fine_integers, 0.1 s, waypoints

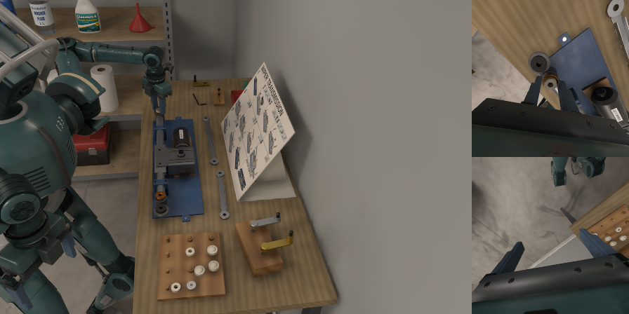R 339 -261 257, -1 0 -100, 0 100 0, 110. L 105 541 82, 0 0 -100, 94 -34 0, 33. Base. Camera 795 -545 928, -25 72 -65, 93 36 4
33900,-26073,25718,-14,-31362,73,11000,10475,54141,8237,-25713,-17975,32,3289,0,0,0

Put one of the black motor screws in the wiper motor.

33901,-26065,25725,-20,-31415,-10,11000,10475,54141,9237,-25870,-17939,113,3289,-13,-13,0
